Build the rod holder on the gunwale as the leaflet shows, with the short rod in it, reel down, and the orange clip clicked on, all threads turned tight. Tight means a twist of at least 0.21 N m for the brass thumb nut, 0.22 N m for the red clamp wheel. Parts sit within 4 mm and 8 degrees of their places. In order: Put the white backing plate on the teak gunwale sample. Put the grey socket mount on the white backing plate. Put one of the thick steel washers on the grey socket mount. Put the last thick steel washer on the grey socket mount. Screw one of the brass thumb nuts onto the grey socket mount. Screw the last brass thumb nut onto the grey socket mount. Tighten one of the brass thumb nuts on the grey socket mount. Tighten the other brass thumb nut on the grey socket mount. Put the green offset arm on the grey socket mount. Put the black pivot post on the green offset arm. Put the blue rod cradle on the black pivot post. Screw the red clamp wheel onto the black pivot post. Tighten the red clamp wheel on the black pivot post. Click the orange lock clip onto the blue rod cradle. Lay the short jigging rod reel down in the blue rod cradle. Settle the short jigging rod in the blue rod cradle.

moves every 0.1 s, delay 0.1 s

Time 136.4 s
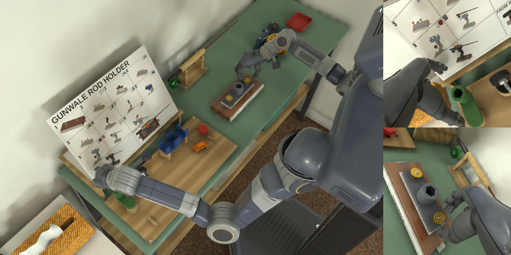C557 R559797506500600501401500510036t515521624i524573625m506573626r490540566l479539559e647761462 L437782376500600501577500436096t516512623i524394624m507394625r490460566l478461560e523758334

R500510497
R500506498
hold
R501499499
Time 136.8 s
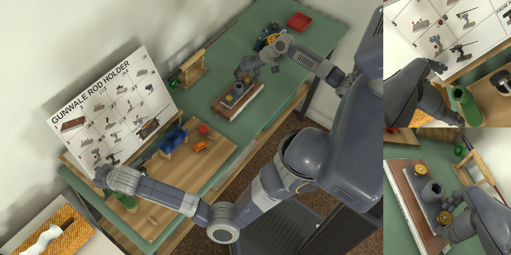C557 R559802505500600500400500509037t515521624i524573625m506573625r490540566l479539559e646762460 L436782376500600501577500436096t516512623i524394624m507394625r490460566l478461560e523758334

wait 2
Rt500502500i500498500m500498500
Rt500510500i500490500m500490500
Rt500512500i500488500m500488500
Rt500509500i500491500m500491500
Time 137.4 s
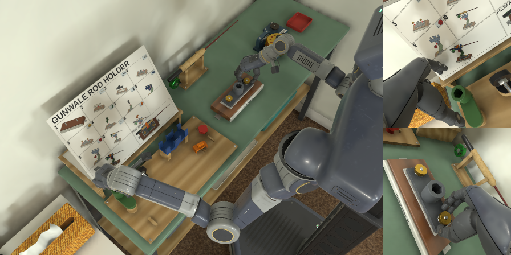C557 R559802504500600500400500509023t515527625i524565626m506565626r490540566l479539559e646762460 L437782376500600501577500436096t516512623i524394624m507394625r490460566l478461560e523758334

Rt501510497i499496498m500497498r500500499l500500499
Rt502526490i498490496m500490494r500500497l500500498
Rt505539481i497483493m499484491l501500497
Rr500500497
Rt505538481i497480492m499481491r500500497l501501497
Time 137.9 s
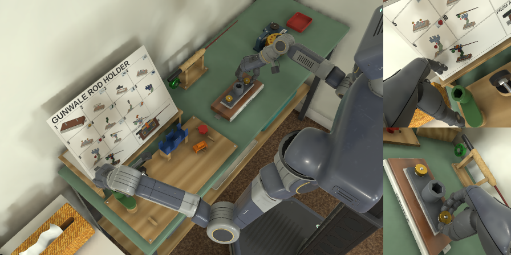C557 R559802504500600500400500509019t515530624i524564625m506564624r490540563l479539558e647762460 L437782376500600501577500436096t516512623i524394624m507394625r490460566l478461560e523758334

R500499500500507500500r500500497
R500499500500517500500r500500497l500500498
R500499500500523501500r500500497l500500498
R500499500500524501500
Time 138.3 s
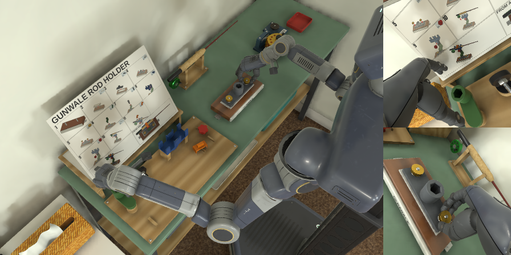C557 R559802504500600500402500521018t516531624i524564625m506564624r490540560l479540555e646764457 L437782376500600501577500436096t516512623i524394624m507394625r490460566l478461560e523758334

R500499500500524500500e494507483
R500499501500525500500t504538481r500501498l500501498
R500499501501525500500
R500499501501524500500
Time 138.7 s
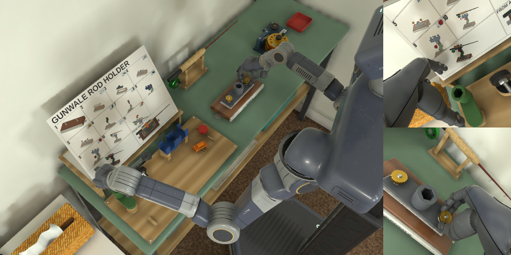C557 R559802504500600499416500555018t516531624i524564625m506564624r490540558l479540553e643768448 L437782376500600501577500436096t516512623i524394624m507394625r490460566l478461560e523758334

R501499501500524500500r499501499l500501499
R501499501500525500500
R501499501501525500500
R501499501501525500500r500502500
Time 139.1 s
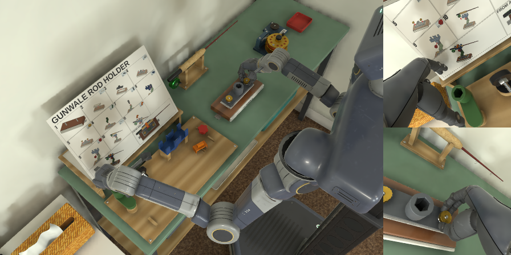C557 R559802504500600500445500584018t514531624i524563625m506564624r490541556l478541551e638769443 L436782376500600501577500436096t516512623i524394624m507394625r490460566l478461560e523758334

R502499502500525500500
R502499502500524500500e492496516
R502498502501517500500
Rt510538481m499480491r500500499
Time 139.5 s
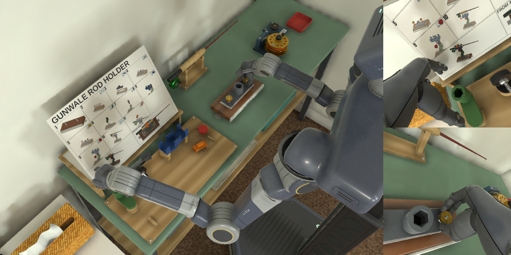C557 R558802504500600500477500597018t511531624i524562625m506565625r490543556l478541551e635768448 L436782376500600501577500436096t516512623i524394624m507394625r490460566l478461560e523758334

R503498502500502500500
hold
hold
Rt511539481i497482493
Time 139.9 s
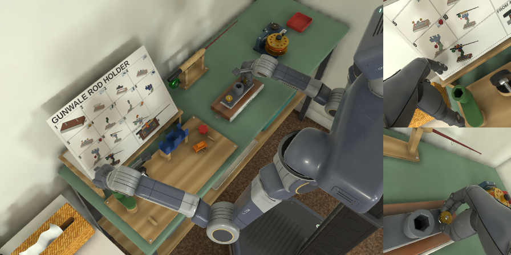C557 R558802504500600500480500598018t511530624i524562625m505565625r490543556l478541551e635768448 L436782376500600501577500436096t516512623i524394624m507394625r490460566l478461560e523758334

R502500500500500500500
hold
hold
Rt512539481
Rt509529489i496487496m500485494
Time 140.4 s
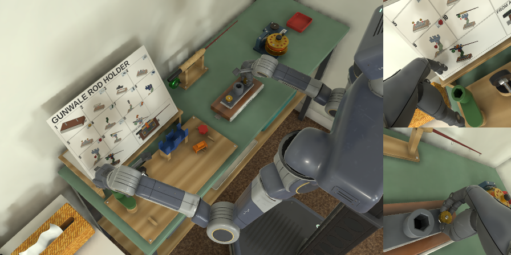C557 R558802504500600500480500598018t512530624i525562625m505565625r490543556l478541551e635768448 L436782376500600501577500436096t516512623i524394624m507394625r490460566l478461560e523758334

Rt502509498i499496499m500496499
Rt499499500i500501500m500501500
R501500500t499498500i501502500m500502500
Rt500498500i500503500m500503500
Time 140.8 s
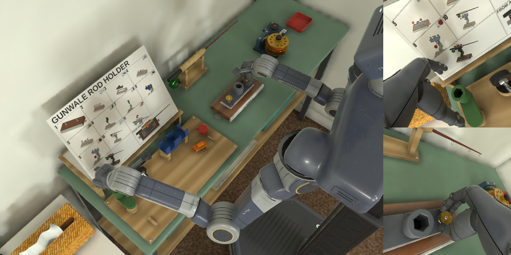C557 R558802504500600500480500598023t512528624i525564625m506566625r490543556l478541551e635768448 L436782376500600501577500436096t516512623i524394624m507394625r490460566l478461560e523758334

Rt500496500i500504500m500504500r500500501
Rt502490500i499510500m500509500r500499502l501498503
Rt503491500i499508500m500506500r500498506l500498505
Rt503495500r500499504l500499504
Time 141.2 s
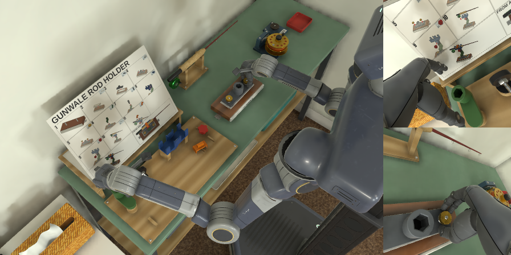C557 R558802504500600500481500598039t513520624i525573625m506574625r490542558l479540553e635768448 L436782376500600501577500436096t516512623i524394624m507394625r490460566l478461560e523758334

Rr500497504l500499505
R501499500500497500500r500498503
R502499500500485500500t500501500r500499503l501500504
R503499501500473500500r500500502l501500502
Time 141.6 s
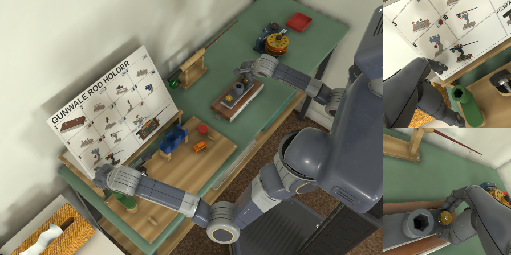C557 R558802504500600500475500597041t515518624i524574625m506574625r490539563l478539558e635768448 L436782376500600501577500436096t516512623i524394624m507394625r490460566l478461560e523758334

R503499501500467500500r500500502
R502499500500466500500r500500502
R501499500500466501500r500501501e511497507
R501500500500466501500r500501501
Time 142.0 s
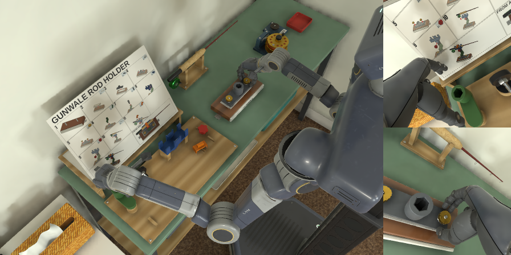C557 R559802504500600500428500569040t515519624i524574625m506574625r490539566l479539559e641769444 L437782376500600501577500436096t516512623i524394624m507394625r490460566l478461560e523758334

R501500500500467500500
R501499500500467500500
R501499500500466500500
R501499499500469500500e508485532
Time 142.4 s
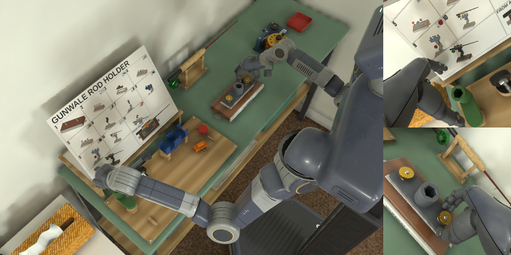C557 R559802505500600500405500531040t515519624i524574625m506574625r490540566l479539559e644766452 L436782376500600501577500436096t516512623i524394624m507394625r490460566l478461560e523758334

R501499499500482501500
hold
hold
hold
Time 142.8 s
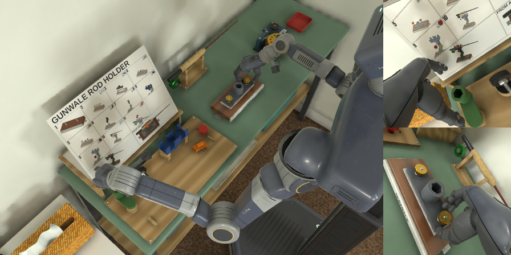C557 R559802505500600500400500509040t515519624i524574625m506574625r490540566l479539559e647762460 L437782376500600501577500436096t516512623i524394624m507394625r490460566l478461560e523758334

hold
Rt500506500i499495500m501494500
Rt500512500i499489500m501488500
Ri500489500m500488500
Rt500508500i500492500m500495500
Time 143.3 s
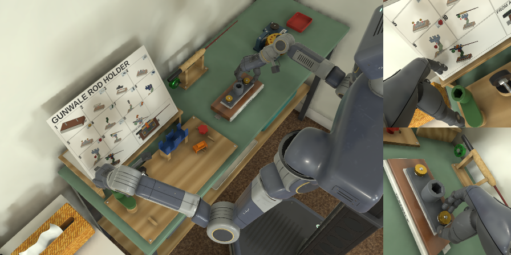C557 R559801505500600500400500509025t515527624i523567625m507566626r490540566l479539559e647762460 L437782376500600501577500436096t516512623i524394624m507394625r490460566l478461560e523758334

Rt501512496i499496498m499495497r500500499l500500499
Rt503527489i498489495m499488493r500500497l500500498
Rt505538481i497483493m499482490l501500497
Rr500500497
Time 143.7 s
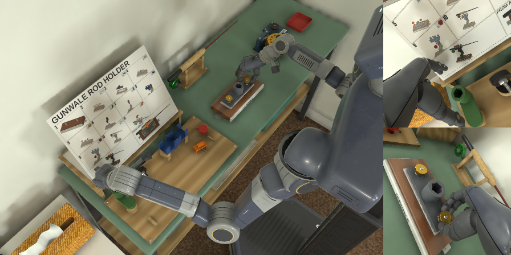C557 R559802505500600500400500509019t515530624i524565624m506564624r490540564l479539558e646762460 L437782376500600501577500436096t516512623i524394624m507394625r490460566l478461560e523758334

Rt505537482i497481493m500481491r500500497l501501497
hold
R500499499500502500500m499481492r500500497l500500498
R500499499500510500500r500500497l500500498
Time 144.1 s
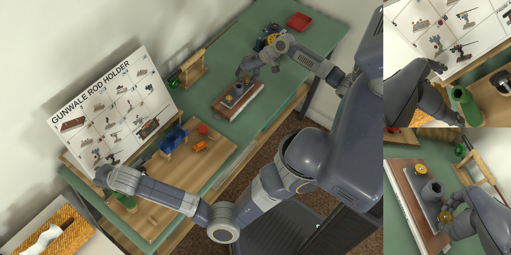C557 R559802505500600500400500509019t515531624i523565624m508564624r491540561l479540555e647762460 L437782376500600501577500436096t516512623i524394624m507394625r490460566l478461560e523758334

R500499499500517500500
R500499500500519500500
R500499500500519500500t508537482r499501498l500501498
R501499501501520500500
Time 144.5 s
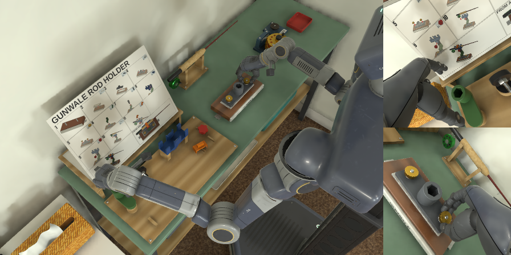C557 R559802504500600500405500532018t510531623i523563624m507565625r491540558l479540553e645765454 L437782376500600501577500436096t516512623i524394624m507394625r490460566l478461560e523758334

R501499502501520500500t512537482i498483494m498479490
R501499502500520500500
R502499502500518500500t514537482i497484494r500502499l500501499
R501499501501511500500
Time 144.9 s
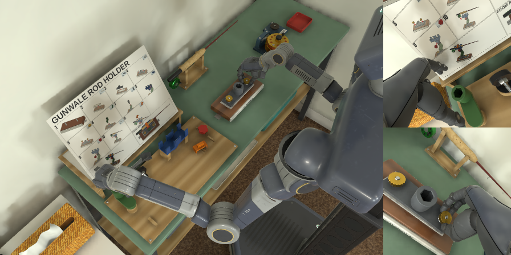C557 R559802504500600500420500560016t508532623i526562625m503562625r490541557l479541551e642768446 L437782376500600501577500436096t516512623i524394624m507394625r490460566l478461560e523758334

R501499501t515536483m502483492
hold
Rt515535483i496482493m502485493r500501500
hold
